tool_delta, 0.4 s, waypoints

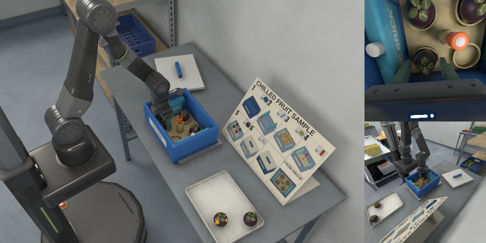R -76 1068 966, 8 100 4, 49 0 -87, 61. Base. Camera 1130, 0 74 67, 100 0 0

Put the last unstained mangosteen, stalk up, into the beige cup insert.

R507514426500500500509 B500500500
